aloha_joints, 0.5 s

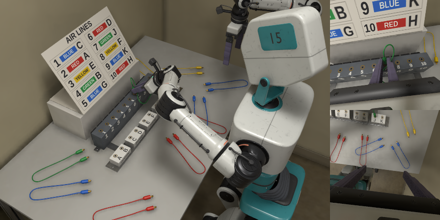R joints -4 122 37 114 -46 102 -139, 306 -316 304, 0 0 -100, 0 -100 0, 128. L joints 106 -9 -120 67 -114 59 -88, 666 -73 116, 74 1 -67, 1 -100 0, 14. Torso joints 309. Base. Camera -19 857 1173, 34 -60 -72, -87 -50 1
[1.858, -0.154, -2.088, 1.175, -1.986, 1.026, -1.542, 0.11, -0.064, 2.136, 0.654, 1.992, -0.809, 1.775, -2.424, 1.00, 0.309, 0.000, 0.000, 0.000]

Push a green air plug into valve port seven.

[1.840, -0.160, -2.100, 1.174, -2.003, 1.020, -1.522, 0.00, -0.067, 2.137, 0.654, 1.989, -0.809, 1.774, -2.426, 1.00, 0.309, 0.000, 0.000, 0.000]
